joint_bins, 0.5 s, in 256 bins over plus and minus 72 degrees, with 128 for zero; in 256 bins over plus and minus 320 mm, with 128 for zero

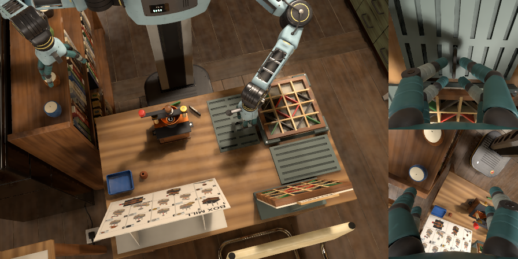R joints 97 102 -65 129 -70 115 91, 286 -394 353, 0 0 -100, -50 87 0, 112, tips 19 -66 131, 19 66 131, -19 66 131, -19 -66 131. L joints 70 46 -93 92 75 -73 52, 481 211 40, 0 0 -100, -100 -4 0, 17, tips 19 17 131, 19 -16 131, -19 -16 131, -19 16 131. Torso joints 750. Base. Camera 930 -83 1232, -35 6 -93, 22 97 -2

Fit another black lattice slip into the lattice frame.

128 128 128 128 128 128 128 255 128 128 128 128 128 128 128 128 128 128 128 128 125 126 127 125 126 131 126 38 128 128 128 128 128 128 128 128 128 128 128 128 128 128 128 128
